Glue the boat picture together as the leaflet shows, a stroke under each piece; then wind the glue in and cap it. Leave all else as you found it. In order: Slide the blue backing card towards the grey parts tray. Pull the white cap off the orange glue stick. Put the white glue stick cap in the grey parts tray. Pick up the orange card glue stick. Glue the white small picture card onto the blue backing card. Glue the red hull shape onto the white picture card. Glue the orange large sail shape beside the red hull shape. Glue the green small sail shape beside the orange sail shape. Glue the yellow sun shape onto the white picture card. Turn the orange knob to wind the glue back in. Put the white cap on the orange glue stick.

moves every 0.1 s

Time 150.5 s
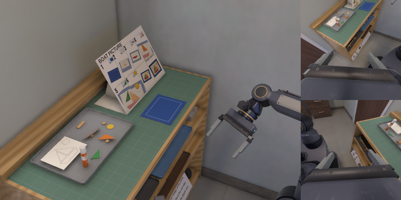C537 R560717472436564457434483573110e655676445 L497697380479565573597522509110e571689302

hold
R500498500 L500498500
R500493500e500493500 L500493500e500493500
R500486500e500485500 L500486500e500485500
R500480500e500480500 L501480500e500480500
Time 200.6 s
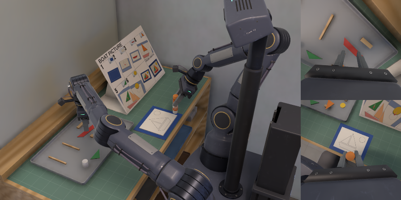C537 R523736561450587498497500600023e606641525 L426754542500600500481500598034e464699473

L499497501500464500500
L499496501500465500500
L499496500500466500500
L499496499500469500500
L500497499500476500500
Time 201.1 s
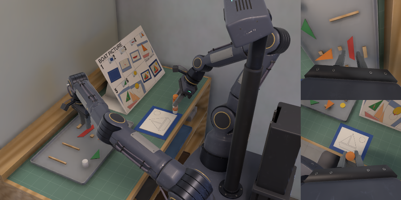C537 R523736561450587498497500600023e606641525 L425753542501600500427500568034e466699475

L500498499500486501500
hold
hold
hold
hold
R493505492 L501503499500498500493
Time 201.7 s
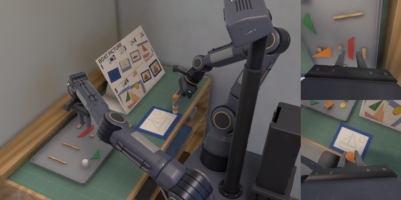C537 R523736560450587498497500600023e606641526 L425753542500600500422500562034e466698475

R485511485499500500500 L501507500500497500500
R477515479498500501500 L500509500500497499500
R473517476497500501500 L501509500501497499500
R477516479 L502509500501498500500
R484513483499500501500 L501508499500498500500
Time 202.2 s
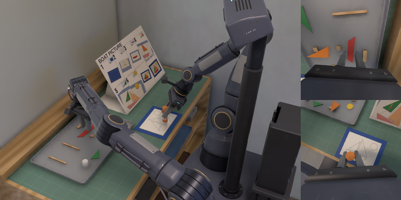C537 R511745550450587495497504600023e595639536 L425758543500600500418500558027e465700475

R491509490 L501509499
R497506495 L501509499500499500500e498508499
R500505498 L501508499e497508498
R501505499 L500508498
R502503502
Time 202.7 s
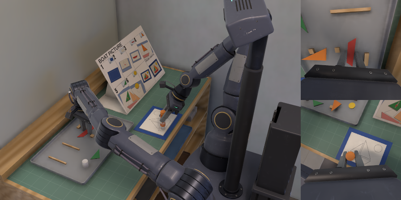C537 R509748548449586495497504600023e589639539 L425762543500600500418500557027e464703475

R503502504 L501502499500500500491
R504502506
R504502507
R505502507500500499500
R505502506
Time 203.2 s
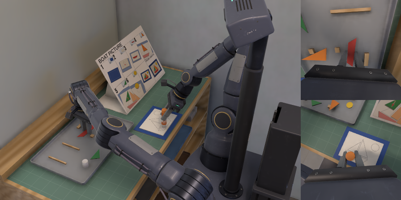C537 R511748551449586494497505600023e590639539 L425762543500600500417500556021e464703475

R504502506
R504502507
R504502507
R505502506
R505502506
